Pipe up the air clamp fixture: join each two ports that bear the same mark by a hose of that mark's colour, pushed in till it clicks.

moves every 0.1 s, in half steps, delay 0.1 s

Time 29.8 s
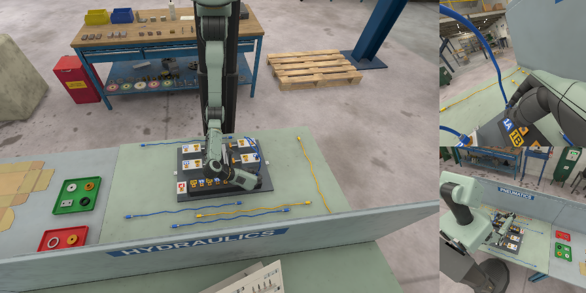C552 R545726382551565556574500433000t522542648i522568650m508554575r486552567e491691453

Rt504517494i502484494
Rm500500499r500500499
R500500500i500483493m500500501r500500501
hold
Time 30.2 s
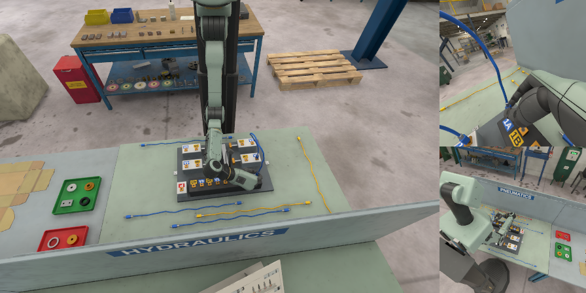C552 R545726382551566556574500433001t524542648i522569650m508554574r486552566e491691453

hold
R498504499497500500500t501517495i502483494
R498510496494500498500
R497512495491500495500
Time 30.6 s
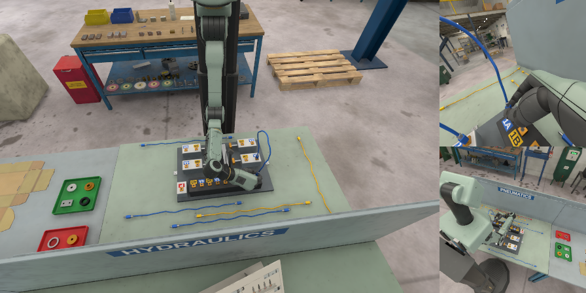C552 R545727381551567554574498433001t523542648i521569650m508555575r486552567e491691454

R498512496491500495500
R498512499494500498500
R499512502
R500514503t500516494m500499501
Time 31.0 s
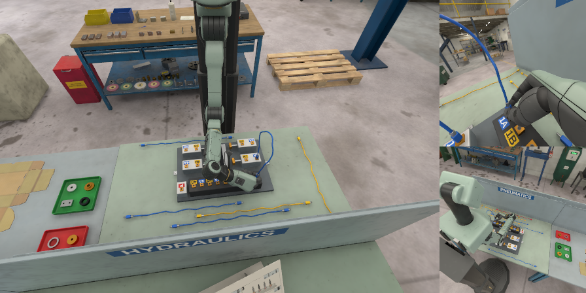C552 R544729380553568551574493433001t523542648i521569650m508555575r486552567e491692454

R499518504t500517494i503481493
R499516504t500521492i504477490
Rt500525490i505472488
Rt501528488i506469485
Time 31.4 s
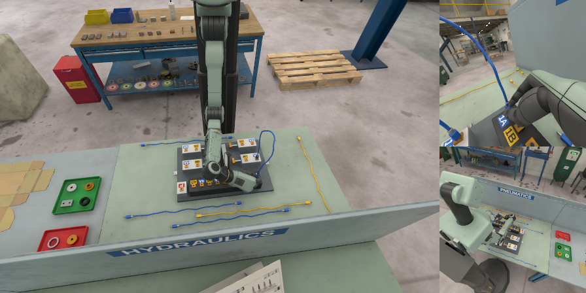C552 R544731381553568551574493433000t523543648i521569650m509554576r486552567e491692454

Rt501532486i507466483
Rt501535484i507462480
hold
hold
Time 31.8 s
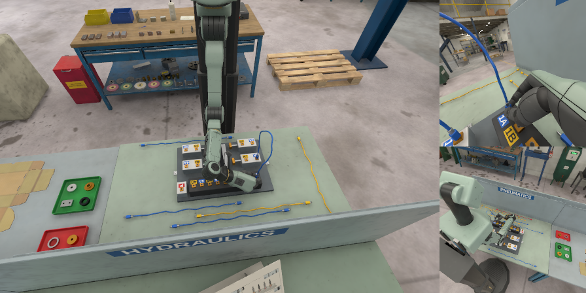C552 R544731381553568551574493433000t523543648i522569650m509554576r486552567e491692454

R499514507
R499522510
R497526513
R497528516
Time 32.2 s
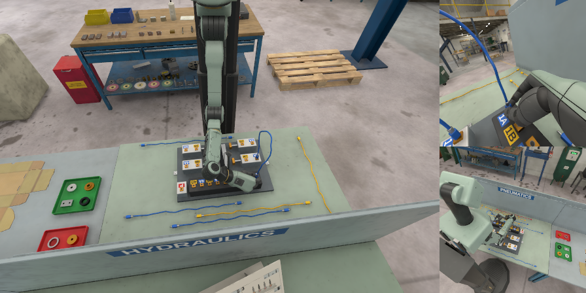C552 R544733381553568551574492433000t523544648i522570650m509554576r486552567e491692455

R501524514
R504524514
hold
R504526511
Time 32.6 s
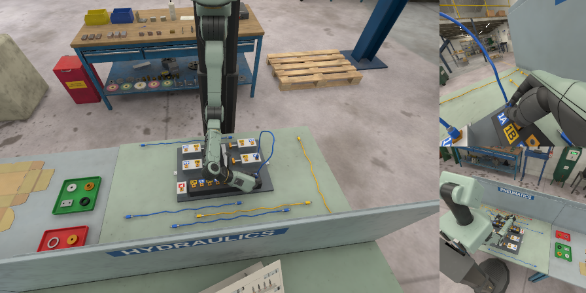C552 R544733381554568550574491433000t523544648i522570650m509554576r486552567e491692455

R499526510
R497526513
R498526514
R501526514
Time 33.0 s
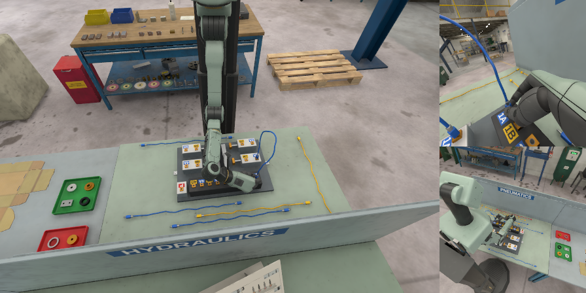C552 R544733381554568550574491433000t524545647i522570650m509554576r486552567e491692455

hold
hold
R502512507
R500500500
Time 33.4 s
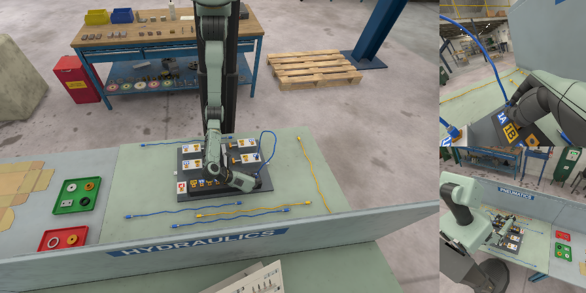C552 R544733381553568551574492433000t524545647i522570650m509554576r486552567e491692455

R500498500
R499498502
R497498500t502535483i508462480
Rt501531486i507465483
Rt502534483i508462480
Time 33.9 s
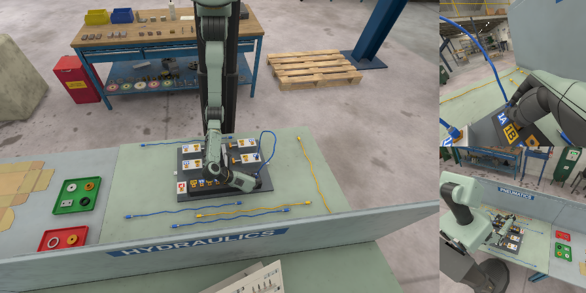C552 R544733381553568551574493433000t523544648i521570650m509554576r486552567e491692455

hold
Rt501527489i506470487
Rt500509497i502489497
R498500499t500499500i500501500
R497498497
R494494495t500499500
R488486490i500500499
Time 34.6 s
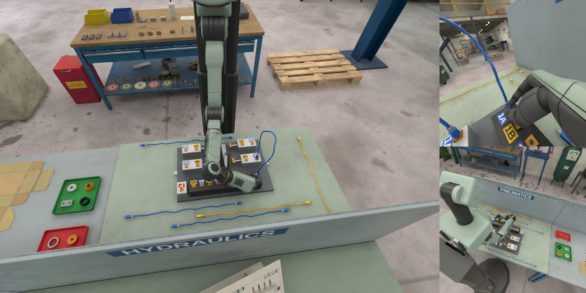C552 R543732380552568551574493433002t523542648i521573651m509554576r486552567e491691454

R484480484t500497500i500502500
R481470482499498502500t499493500i499506499m500499503r500498504
R483458480496496505500t498490501i499509500m500499505r500498506
R495434475488492511500t497489501i498510500m500497507r500499506
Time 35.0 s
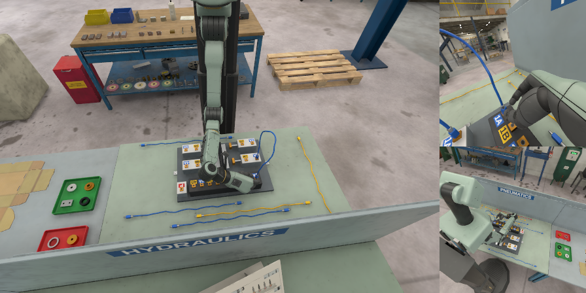C552 R539725376551570551575493434010t522536648i521578650m509553578r486550570e489690450

R515414473480486517500t497488500i499510500m499499508r500499507
R550412477472480524500t498488500i499510500m499501505r500499506
R582422485467478527500m500502504r500498505
R606440492464476527500i500504500m500500503r500499503
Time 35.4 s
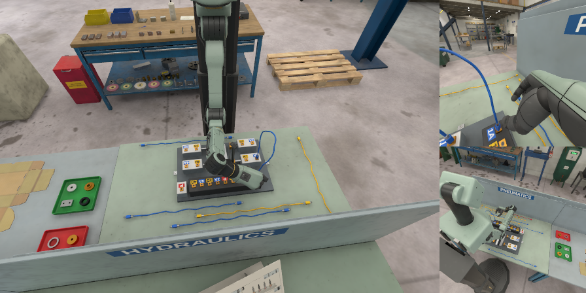C552 R548708371531586540584495446030t520522649i519590650m508553586r486549578e496685443

R617458494462476523500m500500503
R620468493462476520500
R619470495462476518500m500500502
R619470498460478516500m500500501
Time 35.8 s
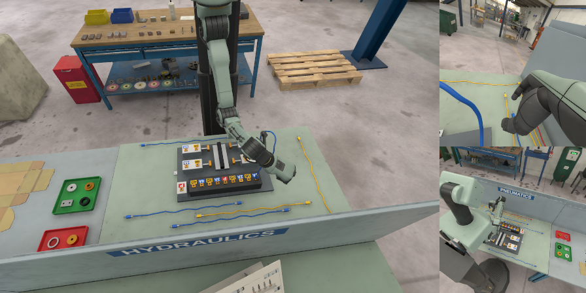C552 R574700369509598517593497464033t520521649i520592650m508552589r486548579e512680439

R616470498462478515500
R606472497464478512500
R592478499467480509500
R567486498475486505500
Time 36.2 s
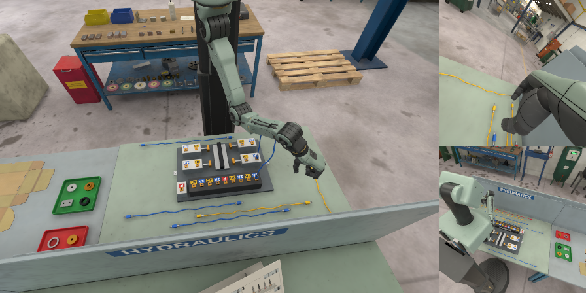C552 R597694367498600490598500481033t519520649i520592650m508552590r486548579e527675439

R543490499485490503500
R520494498492496501500
hold
hold
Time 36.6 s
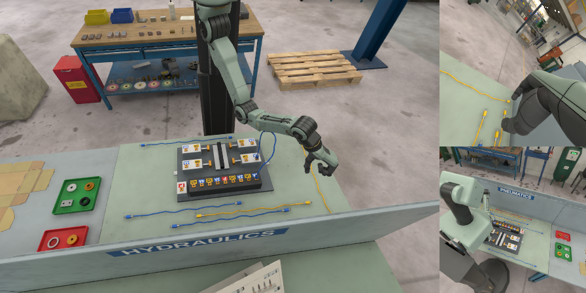C552 R603693366497598483599501485033t520520649i520592650m508552590r486548579e531674439

hold
B501500500
B507500500
B520500500
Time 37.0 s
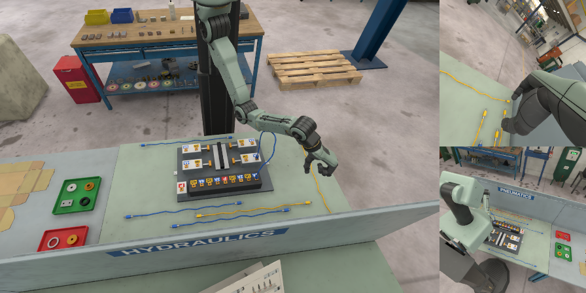C552 R603692366497598482599500485033t520520649i520592650m508552590r486548579e531674438

B533500501
B543500501
B549500501
B550500501
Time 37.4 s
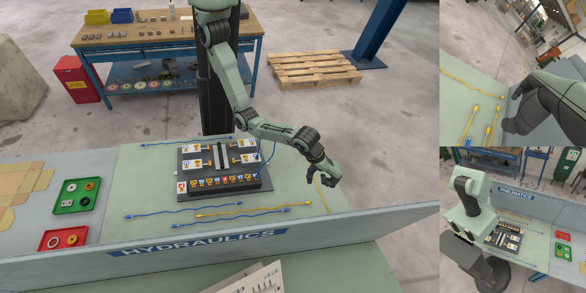C552 R603693350497598482599500485033t520520649i520592650m508552590r486548579e530674426

B547500501
B539500500
B529500500
B515500500
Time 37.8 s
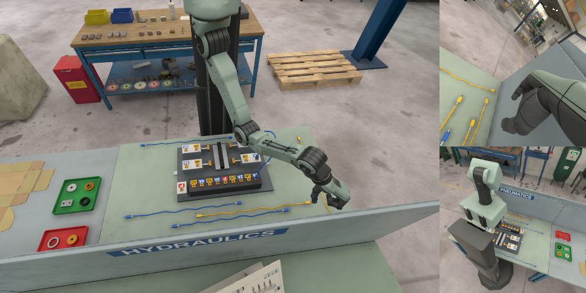C552 R602693329497599483599500485033t520520649i520592650m508552590r486548579e529674403

hold
hold
hold
hold
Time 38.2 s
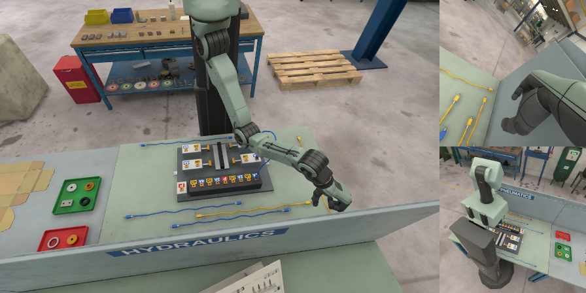C552 R602692330497598482599500485033t520520649i520592650m508552590r486548579e529674402

hold
hold
hold
hold
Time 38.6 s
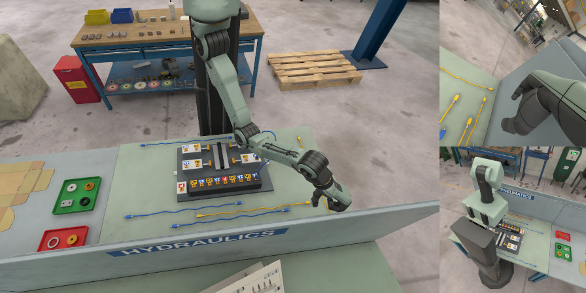C552 R602693329497598483599500485033t520520649i520592650m508552590r486548579e529674402

hold
hold
R500506497
R500518500e500518500
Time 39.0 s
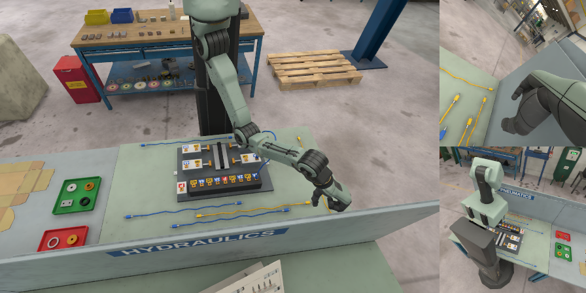C552 R602693329497598483599500485033t520520649i520592650m508552590r486548579e529674402

R500532503e500536500
R499544502e500544500
R500548497e499544502
R498546499e499542502
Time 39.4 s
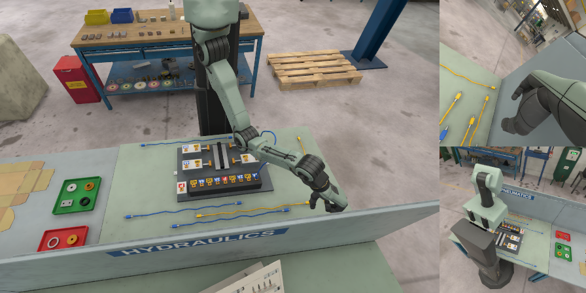C552 R602702329497598483599500485033t520520649i520592650m508552590r486548579e529683402

R500536500e500538500
R502520501e503528497
hold
R500498500
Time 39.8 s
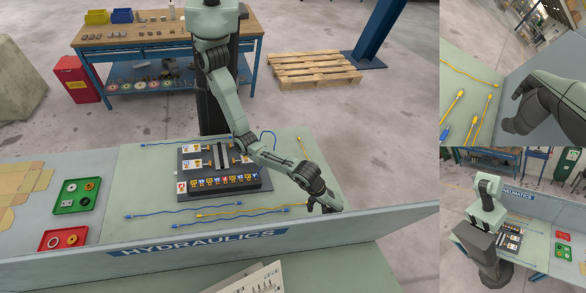C552 R602708329497598483599500485033t520520649i520592650m508552590r486548579e529689402

hold
hold
hold
R517502504494496501500
R539502506487492500500
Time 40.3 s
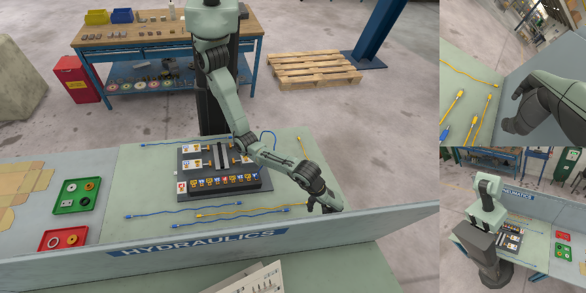C552 R602707329497598482599500485033t520520649i520592650m508552590r486548579e530689402

R562502513479488501500
R581500515473486501500
R594502518467482499500
R600506518463480498500
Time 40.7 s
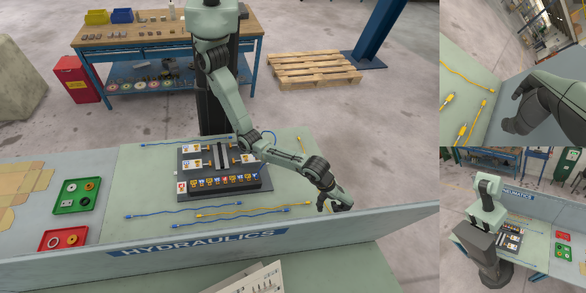C552 R618707331499594466600499495033t520520649i520592650m508552590r486548579e537688407

R594522516461478496500
R582542511460478495500
R559574505462478492500
R534596497465480492500
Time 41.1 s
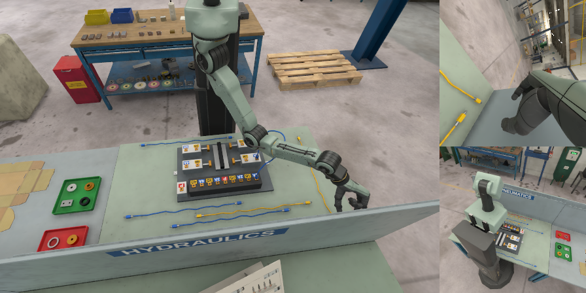C552 R638714333509580441599498512033t520520649i520592650m508552590r486548579e541690414

R521596494472486493500
R515582494480490493500
R508562496487492494500
R504544498
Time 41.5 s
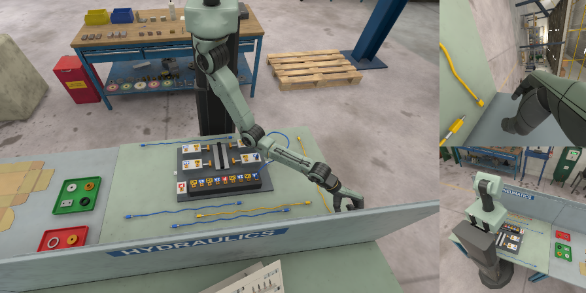C552 R643731331518568429598497521033t520520649i520592650m508552590r486548579e538693417

R500522500
R500508500
R498502499
hold
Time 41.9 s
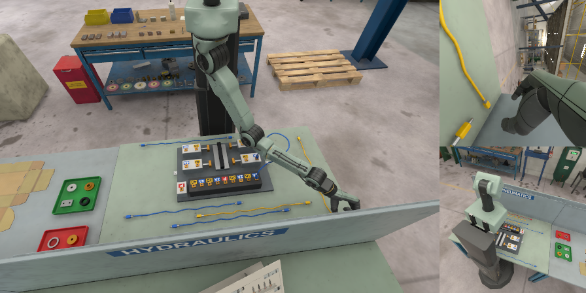C552 R644737331520566428597496523033t520520649i520592650m508552590r486548579e538694418

hold
hold
R498526499500496500500t500504500i500496500
R500554497500492500500t500507500i500493500
R501562496500490500500t500510500i501490500
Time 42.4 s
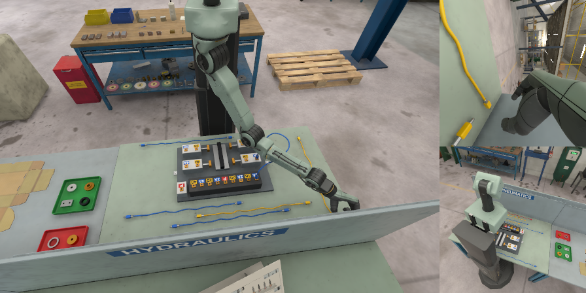C552 R643739331521566428597496524032t520521649i520591650m508552590r486548579e538693417

R501552496500492500500t500511500i501489500
R498544499t500510500i501489500
R497532500500498500500t500510500i501489500
R499520502t500510500i501494500
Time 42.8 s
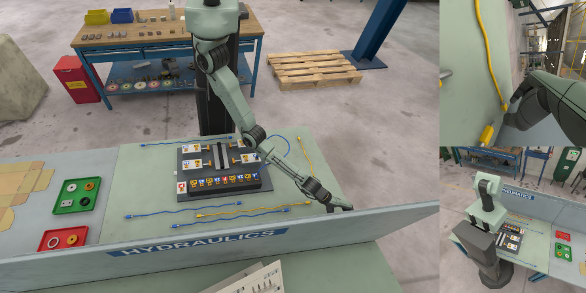C552 R644752330524566429595496529011t520535649i521577650m508552590r486548579e540690414

R499512502t500503500i501494500
Rt500503500i500496500
Rt501507497i501491497m500500499
R500504500t503524491i504476490m500500497r500500497
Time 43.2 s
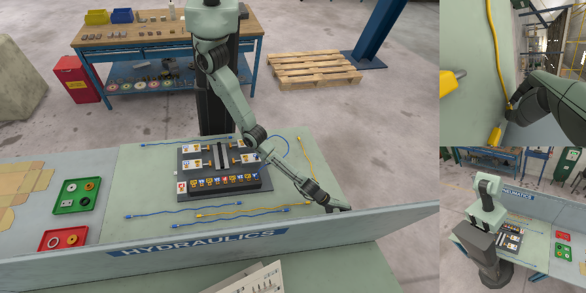C552 R644754330525566429595496530003t519540649i522571651m508552590r486548579e540690413

Rt503528489i505474488m500500496
Rt503526490m500500496r500500496
Rt504529488i505472487m500500496r500500497
Rt505531486i506470485m500500496r500500497
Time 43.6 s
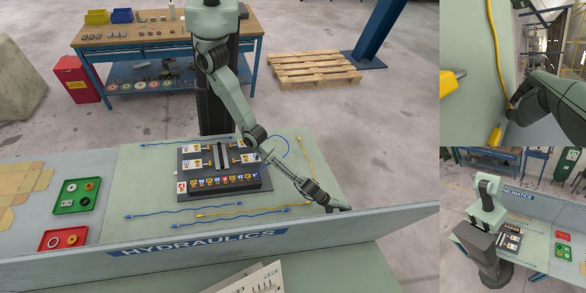C552 R644754330525566429595496530000t519543648i522569650m508553585r486549576e540690413

Rt505530487i506470486m500500496r500501497
Rt505528488i505471486m500500496r500501497
Rt505527489i505472487m500500496r500501497
Rt505526490i505474488r500501497
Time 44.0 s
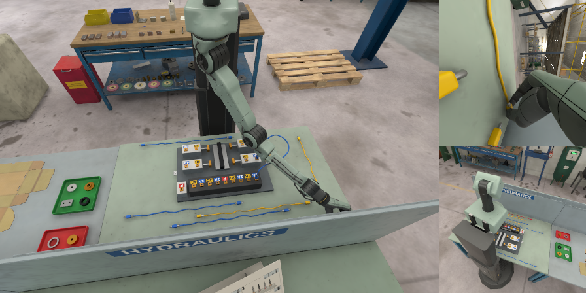C552 R644754330525566429595496530000t518543648i522569650m508553580r486549572e540690413

Rt505524490i505475489m500501497r500501497
R499490502t506533485i506467483
R500466500502502501500t506531487i506469485m500501498r500501498
R498440499500506500500t505524491i505476490m500501498r500501498
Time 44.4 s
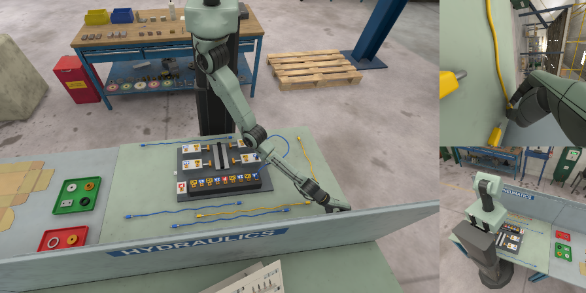C552 R643753330525566429595496530000t518543648i522569650m508554577r486551568e539691414

R493420502500512500500t504517494i503483493m500501498r500501498
R488410505502518501500t504515495i498483493r500501499
R483400504502524501500t507518494i494479491
R476392504502528501500t508524491i502474488m500499501r500500501
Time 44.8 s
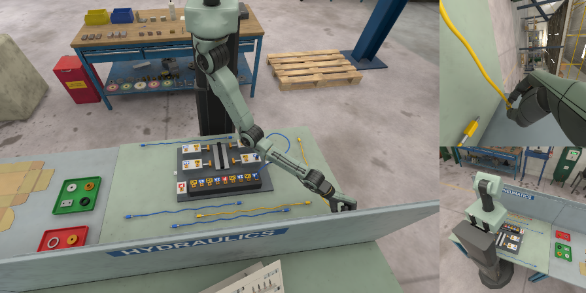C552 R641735331517567428598496519000t517543648i523570650m508555575r486552566e537695419

R472388505502530501500t507529488i504471487
R465386507502532501500t507533485i506469484
R457388508503532503500t507536483i507466482
R453390510503532503500i506465482
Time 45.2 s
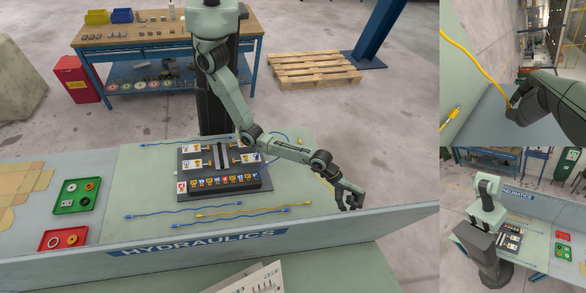C552 R635713332502568427600496500000t519543648i522569650m508554575r486552567e538696421

R448392509500532503500
R447392510500532503500
R449392512503532503500
R448392509503532503500
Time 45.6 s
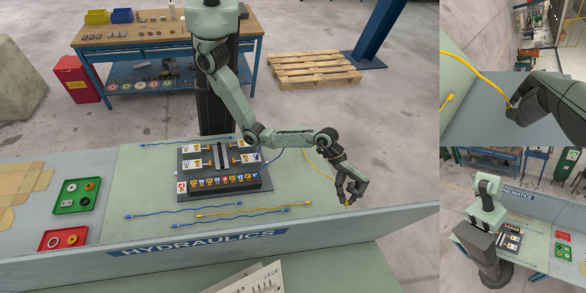C552 R621687335483569430596497474000t519543648i522569650m508554576r486552567e544692421

R448394509502532501500
R448392509502530501500
R448392509499530502500
R447392510497530500500
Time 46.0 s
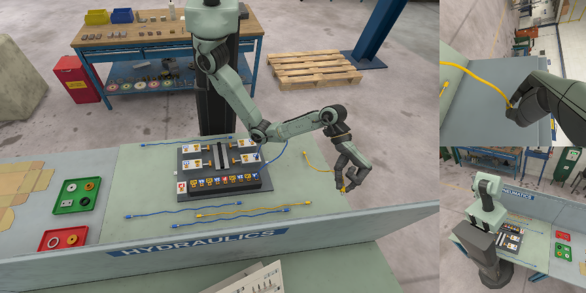C552 R608663337468570436588497452000t519543648i522569650m508554576r486552567e552683417

R447392510496530499500
R447392510493530499500
R446394512487528500500
R443400509483526499500
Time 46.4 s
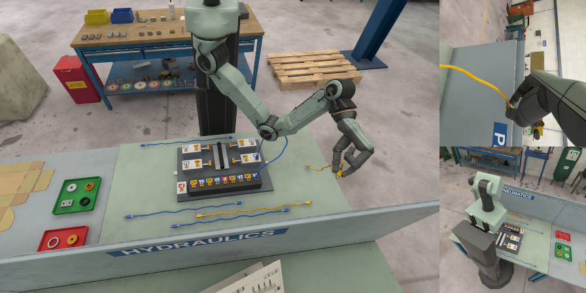C552 R595640339455568442575493434000t519543648i522569650m508554576r486552567e560672414

R427416504483530499500
R407438496483534502500
R394466487486536504500
R388488482489536504500
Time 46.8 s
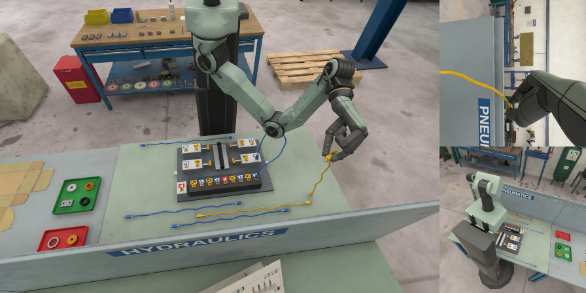C552 R577624340443562445558482420000t519543648i522569650m508554576r486552567e561670412

R385498479492538504500
R383500478495538503500
R383498478496538505500
R383498478496536505500
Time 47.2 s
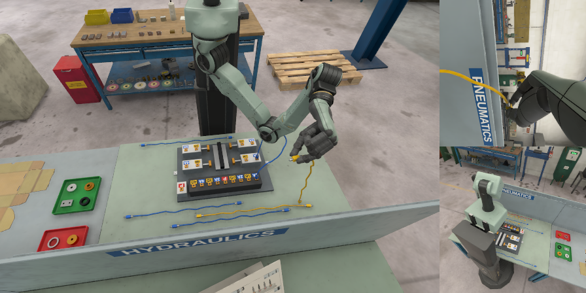C552 R551623337429559460533478408000t519543648i522569650m508554576r486552567e554673405

R383500478496536505500
R383500478497538503500
R381498477497536503500
R381498477497536503500
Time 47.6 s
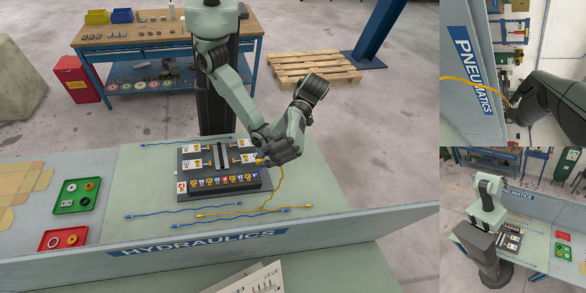C552 R524623333420557481507476403000t519543648i522569650m508554576r486552567e543674396

R380498478499536502500
R380498478499534502500t508535483
R381500477497534500500
R380500478497534500500
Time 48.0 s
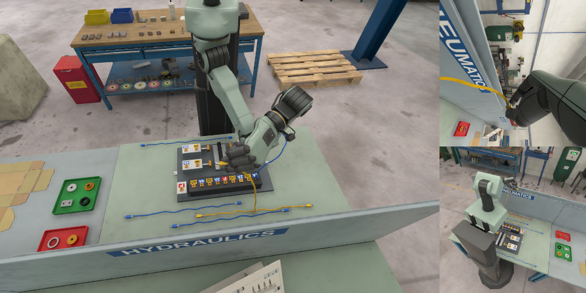C552 R497623329417556502481475405000t519543648i522569650m508554576r486552567e530673386

R380498478497532500500
R382498479497532497500
R380498481497532497500
R379498480496530499500
